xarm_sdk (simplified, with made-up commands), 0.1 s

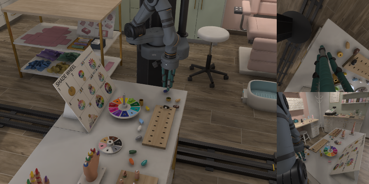R 341 51 44, 0 0 -100, 50 87 0, 32. Base. Camera 1769 -139 985, -82 1 -57, 1 100 1
arm.set_servo_cartesian([340.6, 51.2, 43.8, -179.8, 0.1, 149.9])
arm.set_gripper_position(213)
base.move(0.0, 0.0, 0.0)

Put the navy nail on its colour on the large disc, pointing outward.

arm.set_servo_cartesian([341.2, 49.8, 36.3, -180.1, -0.2, 149.9])
base.move(0.0, -0.2, 0.0)
